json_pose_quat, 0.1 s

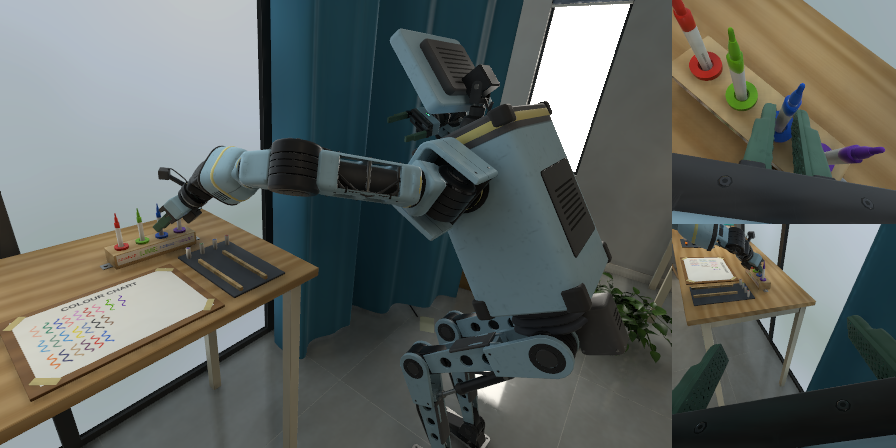R 434 -93 300, 46 86 -24, 86 -36 36, 110. L 682 619 66, 62 38 -68, 52 -86 -1, 16. Base. Camera -231 972 472, 60 -70 -40, -74 -67 6
{"right": {"position": [0.434, -0.093, 0.300], "rotation": [0.210, -0.586, -0.527, -0.578], "gripper": 0.110}, "left": {"position": [0.682, 0.619, 0.066], "rotation": [0.110, -0.884, -0.246, -0.382], "gripper": 0.016}, "base": [0.000, 0.000, 0.000]}

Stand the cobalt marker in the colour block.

{"right": {"position": [0.435, -0.093, 0.300]}, "left": {"rotation": [0.110, -0.885, -0.245, -0.381], "gripper": 0.028}}
